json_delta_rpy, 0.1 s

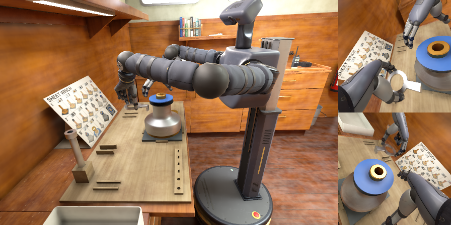R 470 -29 200, -4 3 -100, 90 43 -2, 96, tips 15 -28 114, 22 122 113, 4 122 115, -12 122 111, -29 119 90. L 588 138 214, -7 3 -100, -47 88 6, 66, tips 15 -7 125, 24 -88 126, 6 -88 125, -10 -42 56, -22 -42 51. Base. Camera 454 867 510, -4 -90 -43, -100 6 -4

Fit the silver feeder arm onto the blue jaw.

{"right": {"position": {"x": -6.6, "y": -16.3, "z": -12.9}, "rotation": {"roll": 0.0, "pitch": -0.6, "yaw": 7.6}}, "left": {"position": {"x": -22.3, "y": -12.2, "z": 11.2}, "grip": 0.54}}
